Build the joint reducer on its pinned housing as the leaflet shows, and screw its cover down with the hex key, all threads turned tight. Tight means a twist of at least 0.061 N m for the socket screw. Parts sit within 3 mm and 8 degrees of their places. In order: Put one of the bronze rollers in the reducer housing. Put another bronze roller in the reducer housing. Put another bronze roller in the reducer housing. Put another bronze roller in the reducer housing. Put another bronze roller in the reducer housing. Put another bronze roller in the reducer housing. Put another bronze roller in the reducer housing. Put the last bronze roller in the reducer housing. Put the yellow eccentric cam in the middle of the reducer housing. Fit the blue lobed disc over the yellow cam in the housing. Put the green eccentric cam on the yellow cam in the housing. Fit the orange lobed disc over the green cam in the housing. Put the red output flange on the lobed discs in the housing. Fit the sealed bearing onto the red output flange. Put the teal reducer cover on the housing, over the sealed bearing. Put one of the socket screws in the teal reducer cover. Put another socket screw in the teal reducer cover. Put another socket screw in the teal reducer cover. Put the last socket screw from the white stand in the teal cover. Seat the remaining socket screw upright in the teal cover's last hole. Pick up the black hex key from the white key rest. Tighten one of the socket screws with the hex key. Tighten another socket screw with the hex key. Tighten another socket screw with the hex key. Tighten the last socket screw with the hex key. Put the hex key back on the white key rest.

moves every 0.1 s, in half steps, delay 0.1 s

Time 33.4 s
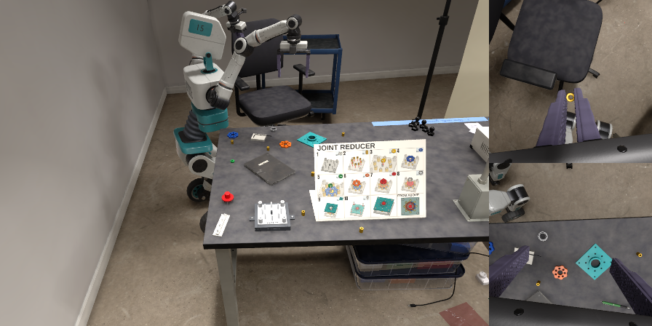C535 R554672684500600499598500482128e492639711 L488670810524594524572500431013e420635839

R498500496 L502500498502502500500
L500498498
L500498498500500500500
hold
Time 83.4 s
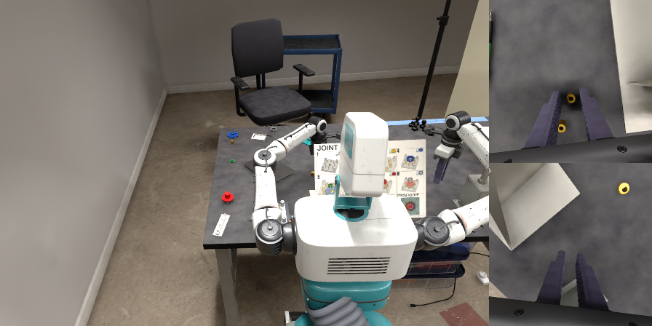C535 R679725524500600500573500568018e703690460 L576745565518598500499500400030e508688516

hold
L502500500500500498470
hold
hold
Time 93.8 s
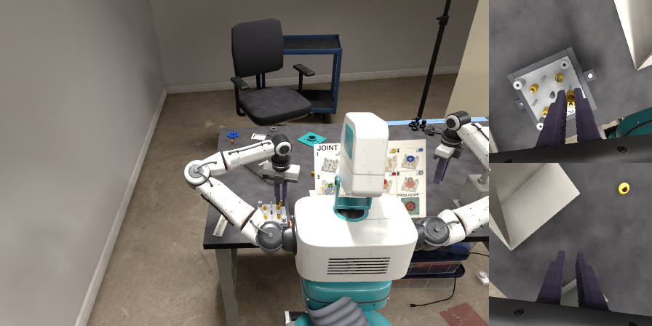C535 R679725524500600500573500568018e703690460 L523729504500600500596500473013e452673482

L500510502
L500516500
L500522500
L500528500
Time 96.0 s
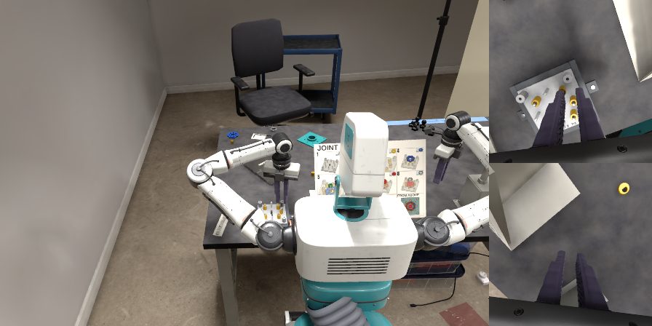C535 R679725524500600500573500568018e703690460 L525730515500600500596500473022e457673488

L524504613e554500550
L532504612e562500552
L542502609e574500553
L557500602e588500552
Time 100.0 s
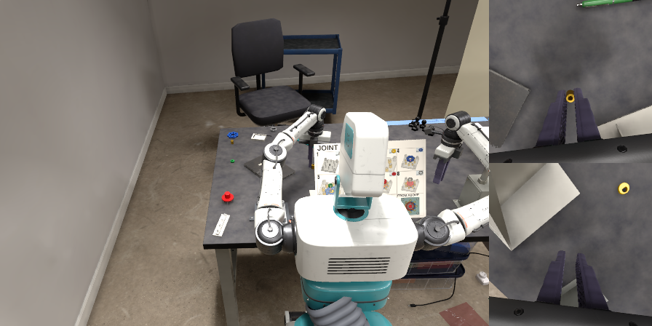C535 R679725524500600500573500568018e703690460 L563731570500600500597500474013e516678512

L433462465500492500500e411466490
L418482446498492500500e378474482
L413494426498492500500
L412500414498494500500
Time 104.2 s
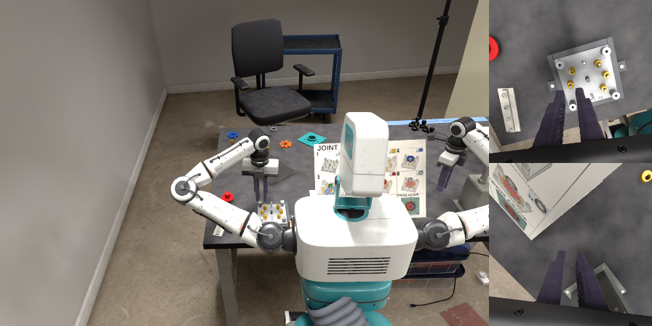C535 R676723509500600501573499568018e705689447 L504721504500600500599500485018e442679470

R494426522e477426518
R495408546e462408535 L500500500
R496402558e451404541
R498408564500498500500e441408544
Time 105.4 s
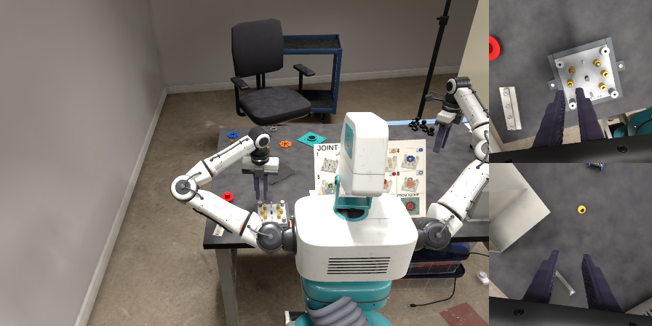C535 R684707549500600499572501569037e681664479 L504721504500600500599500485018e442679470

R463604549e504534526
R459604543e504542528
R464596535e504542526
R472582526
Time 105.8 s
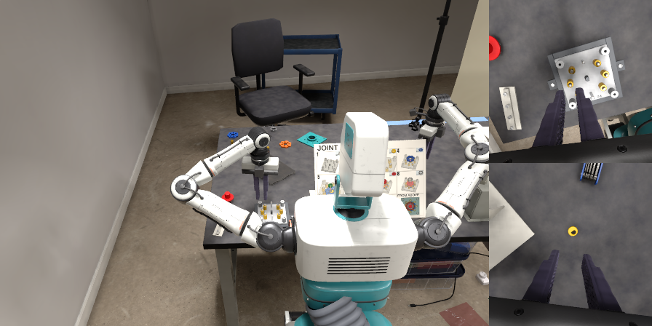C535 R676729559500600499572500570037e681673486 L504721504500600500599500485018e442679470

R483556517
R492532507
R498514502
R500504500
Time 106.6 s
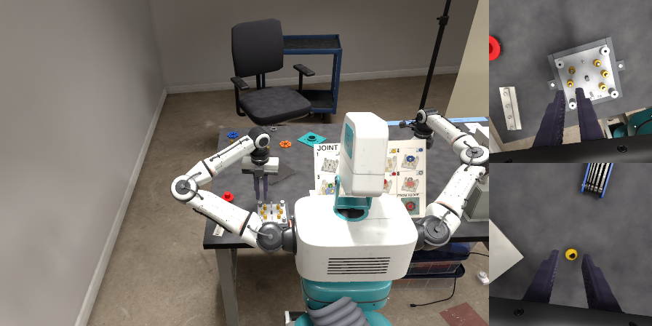C535 R673740562500600500571500570037e682676487 L504721504500600500599500485018e442679470

R502518500
R502528500
R502532502e510522501
R502526502
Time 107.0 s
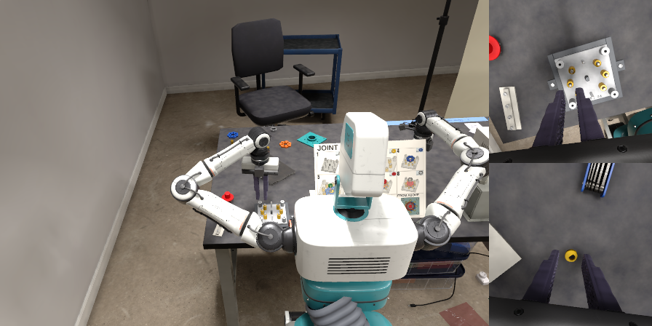C535 R673744562500600500571500570037e683679488 L504721504500600500599500485018e442678470

R502516500
hold
hold
R500500500500502500463
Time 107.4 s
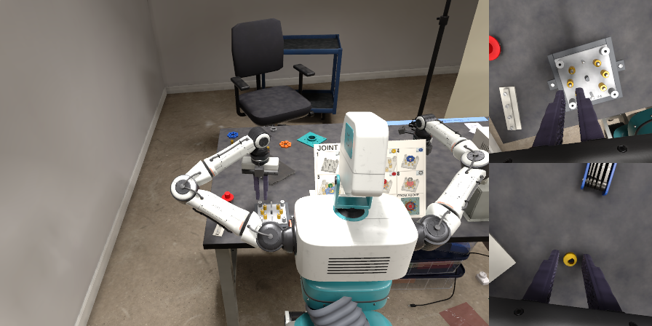C535 R673747562500600500571500570037e684680488 L504721504500600500599500485018e442678470

hold
R500502500
hold
hold
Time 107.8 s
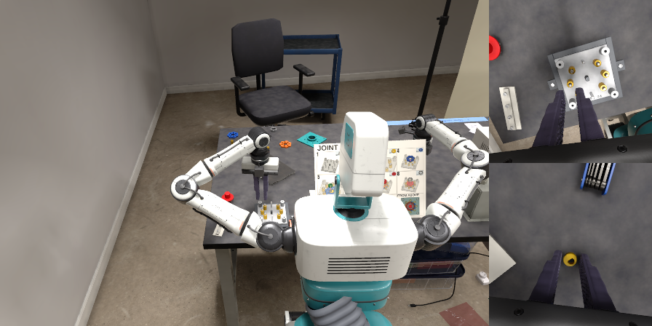C535 R673748562500600500572500570020e684680488 L504721504500600500599500485018e442678470

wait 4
R500490500
R498474500
R496452498
R492434497
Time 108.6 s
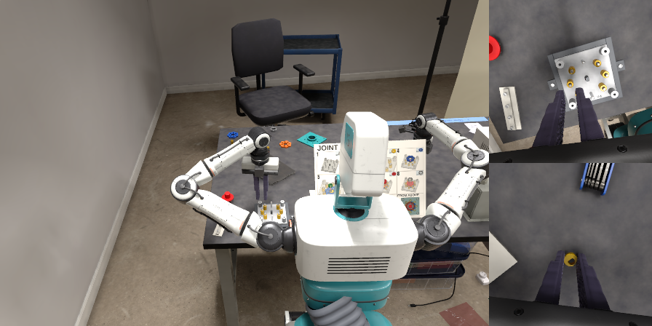C535 R673744562500600500572500570020e683679488 L504721504500600500599500485018e442678470

R475420492500504500500
R459412487500508500500e480458495
R444408480500510500500e476452494
R434406474498512500500e472454494
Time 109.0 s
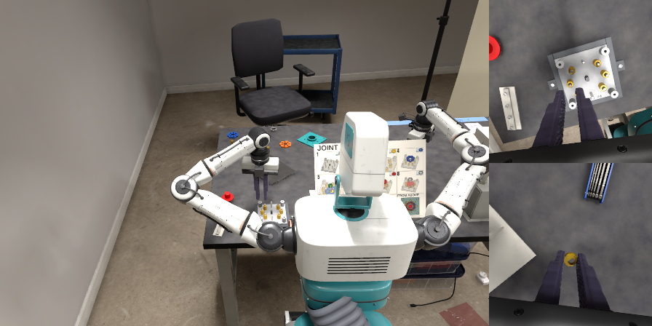C535 R666725560500600501575499566020e679670486 L504721504500600500599500485018e442679470

R432406475498512500500e466456498
R430406475498512500500e462456499
R430408475500514502500e458456499
R430408473500514502500e452456499
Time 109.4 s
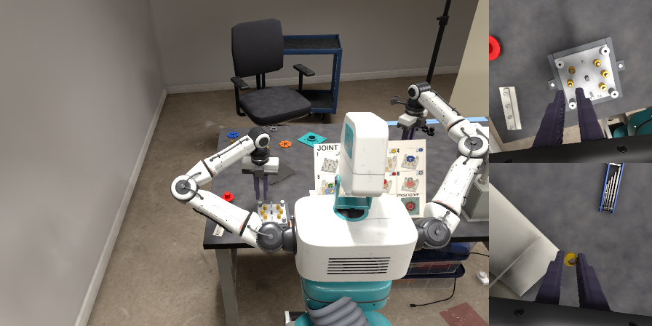C535 R651704554500600500581500559020e671660486 L504721504500600500599500485018e443679470

R432408473498514500500e444458502
R432408471498516500500e440454496
R437414458500522500500e440444476
R442424446500530500500e445436454
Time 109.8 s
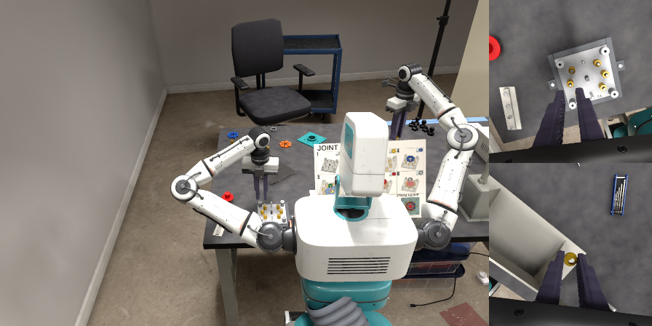C535 R636684547500600500588500548020e658649483 L504721504500600500599500485018e443679470

R439442432500536500500e468446444
R434462420500538500500e494464448
R430482413498534502500e513480457
R426494411498532502500e516488467
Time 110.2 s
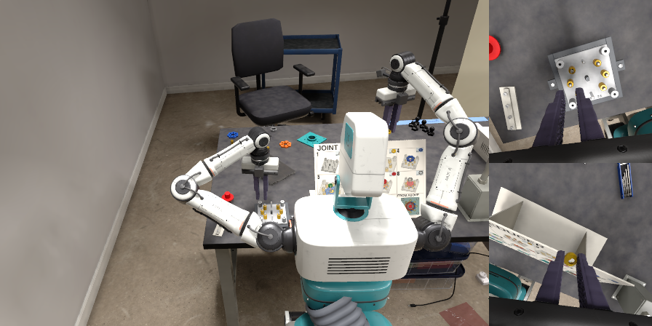C535 R622672531501600501597499523020e655640472 L504721504500600500599500485018e443679470

R426498417498530502500e508492475
R431498425498526502500e501492482
R448500443498518502500e497492486
R467502464498512502500e500498496
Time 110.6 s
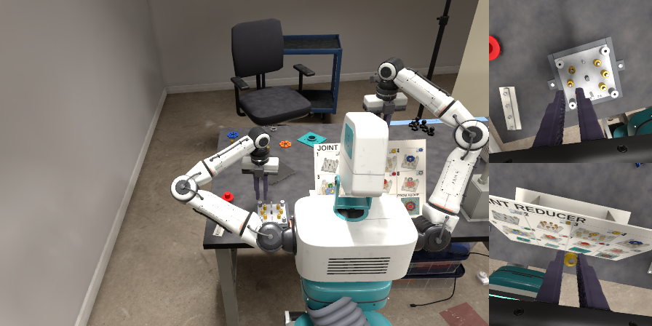C535 R606672513501600501600499501020e655637466 L504721504500600500599500485018e442679470

R485502483
hold
hold
hold
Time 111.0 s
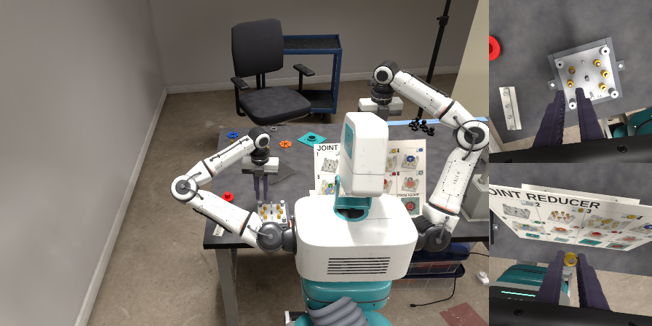C535 R604672510500600500600500498020e655638467 L504721504500600500599500485018e443679470

B499500499
B497500495
B495500489
B494500482
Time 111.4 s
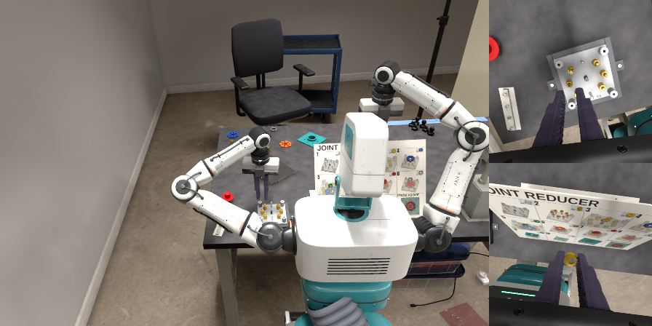C535 R605672508500600500600500496020e656638464 L506721504500600500599500484018e443679471

B492500476
B489500471
L500500500 B487501465
B485501460
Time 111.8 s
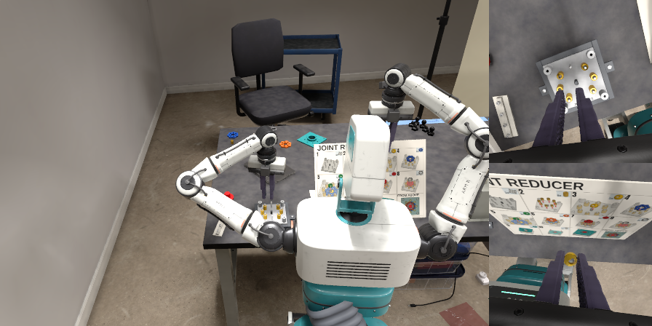C535 R612672500500600500599500487020e659638452 L513721505500600500597500475018e447679477

B484501455
L502500500 B482501450
B480501445
R502498498 B478501441
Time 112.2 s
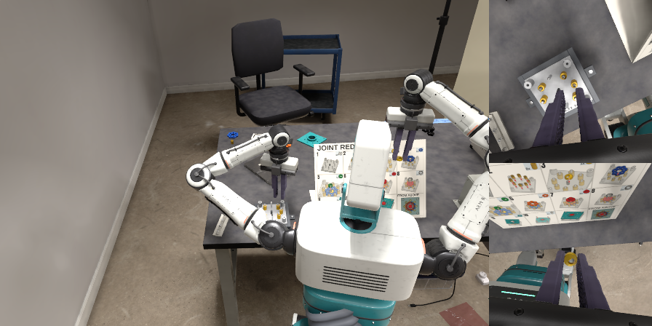C535 R622672485500600500596500472020e661638430 L525721505500600500592500460018e456679487

B477501437
R500500500 B476501433
B475502430
B473502427
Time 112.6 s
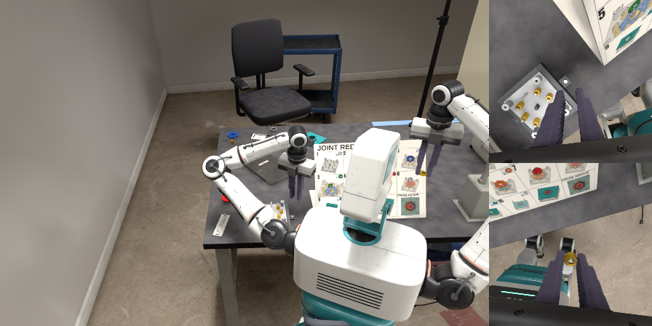C535 R632672462500600500588500453020e659638400 L541721502500600500582500442018e470678499

L500500500 B472502424
R500500498 B471502421
B471502420
R500500500500502498500 B471502419
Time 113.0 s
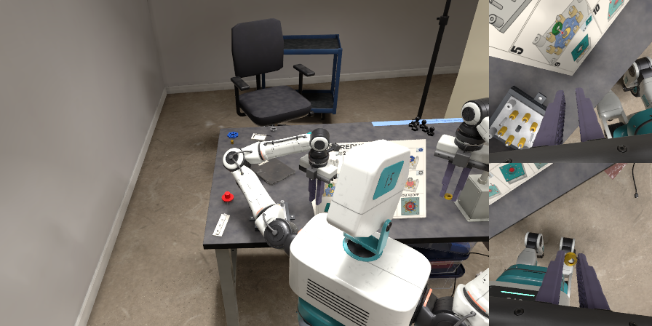C535 R637672433500600500574500433020e648638366 L558721493500600500565500424018e489678508

B470502417
B469502416
R498498498 B469503417
B470503417
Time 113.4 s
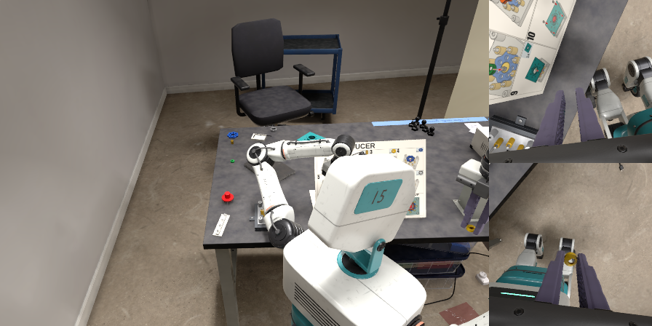C535 R635672402500600500554500416020e628638334 L574721480500600500544500410018e510678512

B471502418
B471502419
B471502420
B471502422
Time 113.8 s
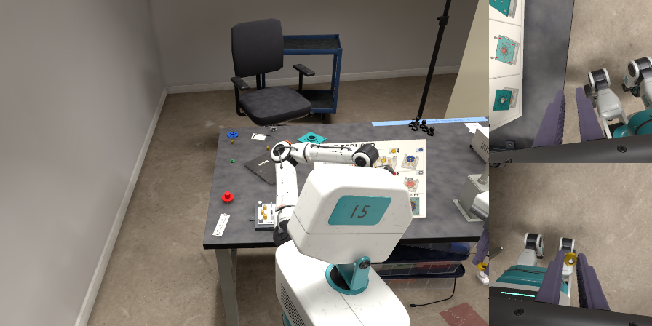C535 R625672373500600500531500405020e601638310 L586721465500600500520500402018e532678511

B473502425
B474502428
B475502431
B476501434
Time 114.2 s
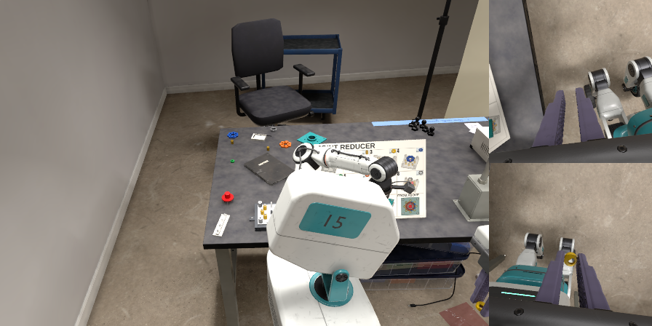C535 R610672350500600500509500400020e572638294 L592721448500600500497500400018e551678506

R500500502 B477501438
B479501443
L500500502 B481501447
B483501452
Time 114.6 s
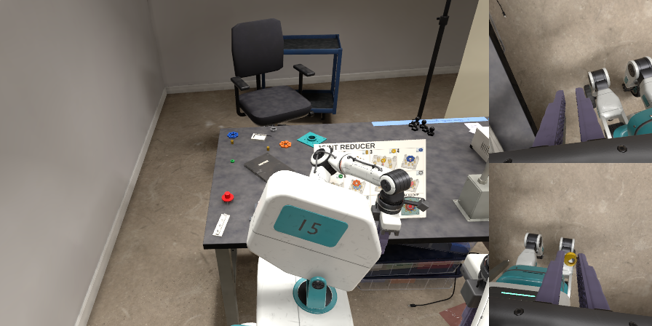C535 R594672335500600500491500400020e548637286 L595721434500600500479500402018e564678498

B484501457
B486500462
B488500467
L500500500 B490500473
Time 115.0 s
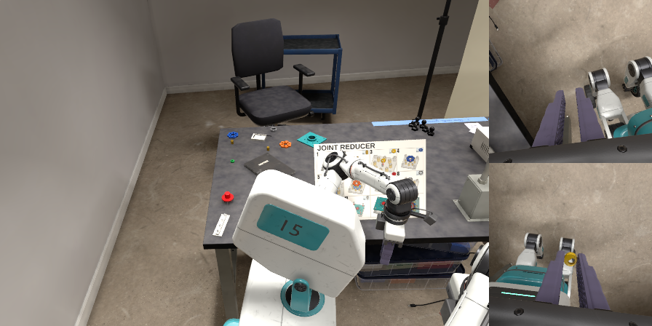C535 R583672326500600500479500402020e530637283 L595721425500600500468500405018e573679492

B492500479
B495500485
R502500502500498502500 L500500502 B497500490
hold
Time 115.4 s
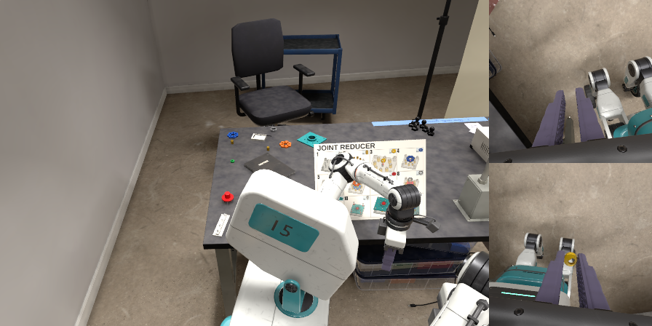C535 R578672323500600500474500403020e523637283 L595721421500600500463500407018e576679489

R500500500500500500500 B497500498
R500500500 B492500496
B486500491
B480500487
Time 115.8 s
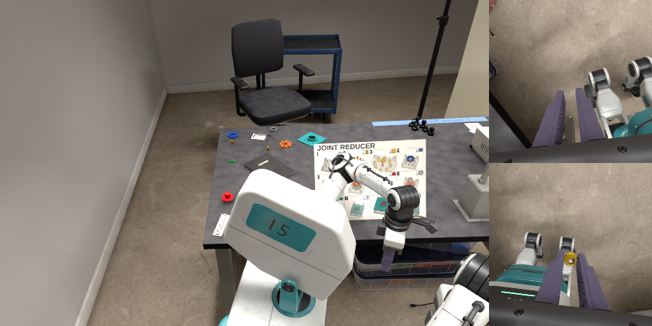C535 R574672323500600500473500404020e519638284 L593721421500600500461500408018e574679489

B474501484
B469501481
B465501478
L500500498 B460501475
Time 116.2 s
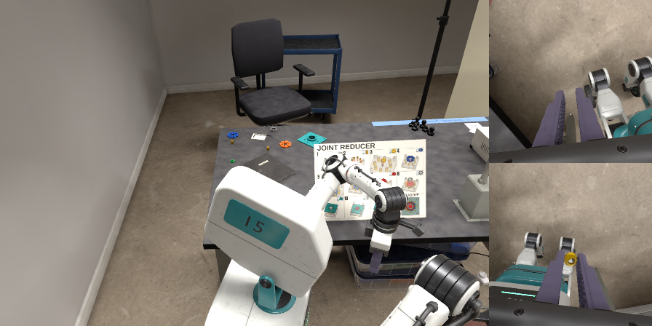C535 R558672323500600500467500405020e501638287 L582721419500600500456500410018e568679489

B455501473
R498500500 B451501470
B447501467
B443502464
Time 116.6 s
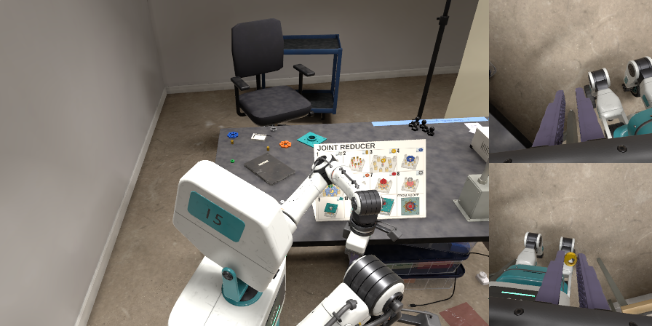C535 R532672324500600500459500409020e472638294 L565721418500600500448500415018e558679488

B440502462
R498498500 B437502461
B434503460
B432503458
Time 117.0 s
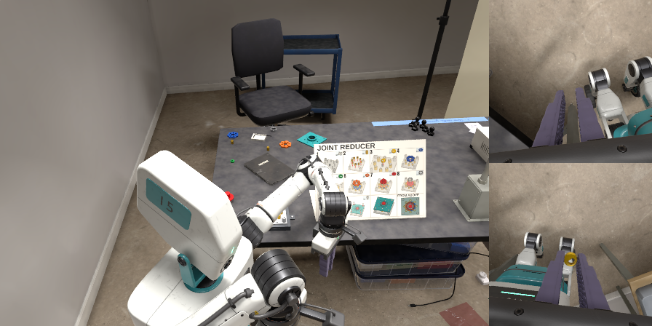C535 R499672330500600500448500415020e435638307 L543721419500600500438500422018e544679490

B431503456
B429503456
B428503456
B428503455
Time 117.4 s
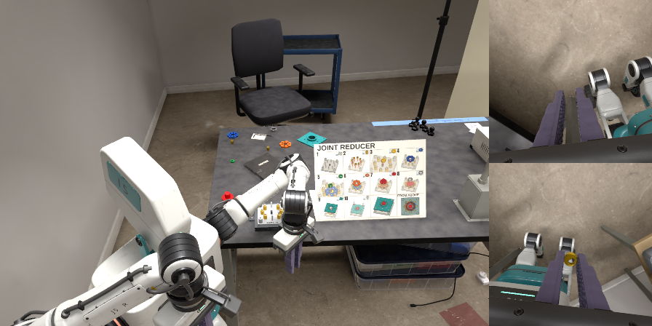C535 R462672341500600500437500422020e396638327 L519721423500600500428500431018e529679493

L500500500 B428503455
B429503456
B430503456
B431503457
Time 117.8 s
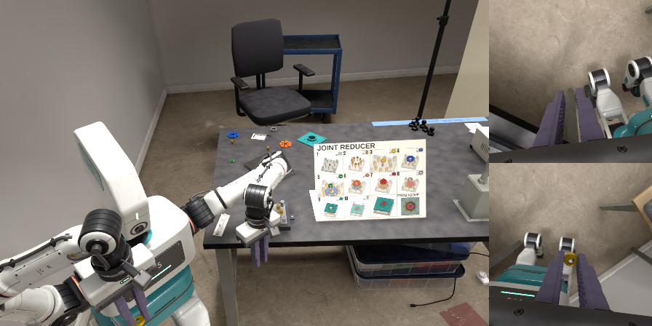C535 R428672357500600500427500432020e360638352 L495721431500600500419500441018e515679499

B433502458
B435502459
B437502461
B440502463
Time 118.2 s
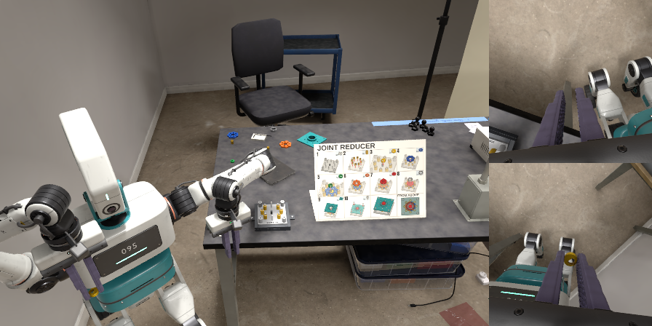C535 R398672376500600500419500442020e330638380 L474721441500600500412500452018e503679505

B444502466
B449502468
B453501470
B456501473
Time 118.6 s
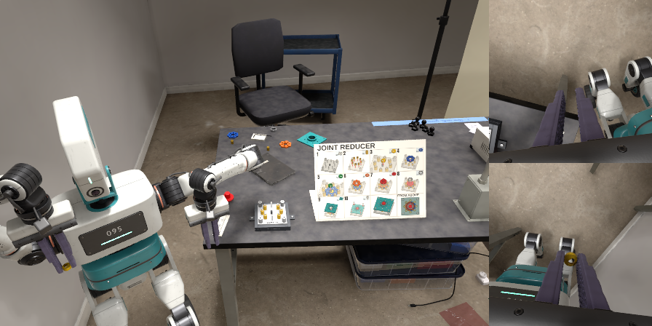C535 R376672394500600500413500450020e309638405 L458721450500600500408500461018e493679512

B461501476
B466501479
B471500482
R502502500 L500500500 B477500485
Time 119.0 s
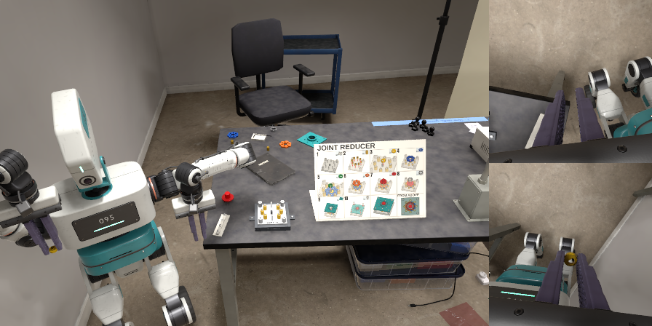C535 R363672407500600500410500456020e297638422 L448721458500600500405500468018e488679517

R502500500 B482500489
L502500500 B488500492
B493500496
B498500501
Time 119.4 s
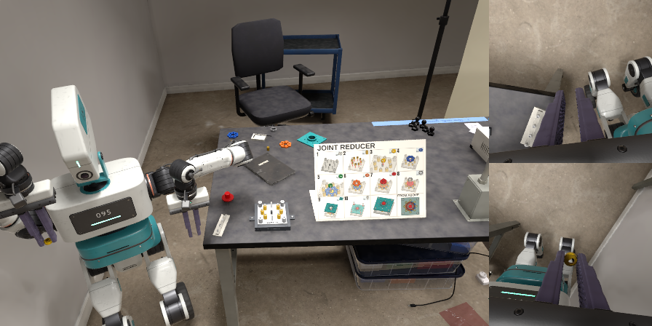C535 R358672413500600500409500459020e293638429 L445721461500600500405500470018e486679519

B500500509
B499500519
B497500530
L500500502 B496500539
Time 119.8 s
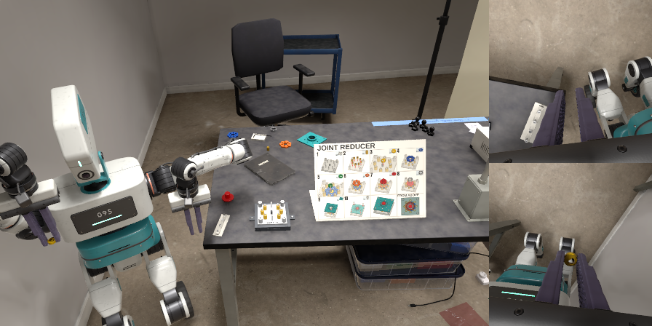C535 R363672413500600500411500454020e297638426 L447721467500600500406500465018e484679527

R502500502 B495500548
B495500556
L500500502 B495499563
B494499569
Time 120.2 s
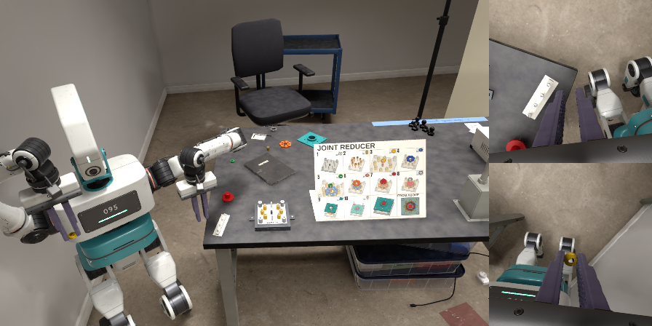C535 R377672419500600500420500439020e310637420 L451721485500600500414500450018e477679551

L500500502500498500500 B494500573
B494500576
R502500500 B494500577
B493499577
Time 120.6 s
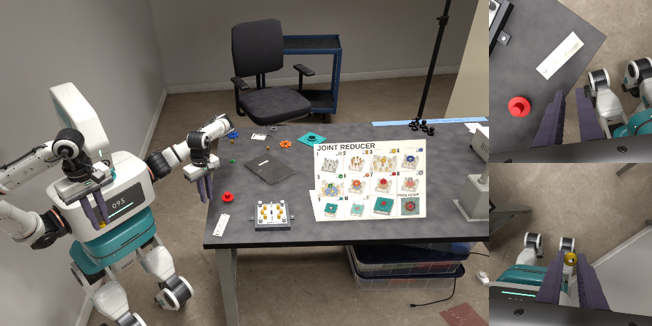C535 R395672429500600500437500423020e329637415 L451721511500600500428500430018e461679581

B493499575
B494500572
B495500568
B495500562
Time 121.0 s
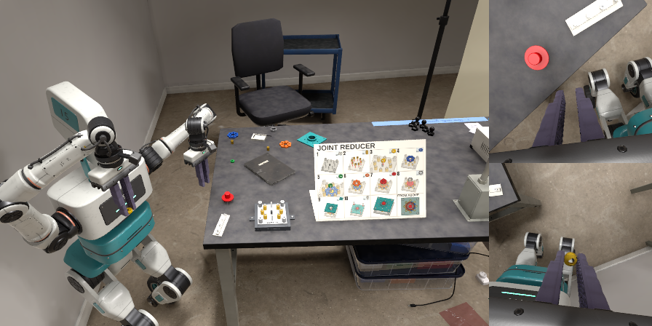C535 R409672443500600500456500410020e348637414 L445721535500600499446499416018e440679606

B495500555
B496500547
B497499538
R500500498 L502500498 B498499528
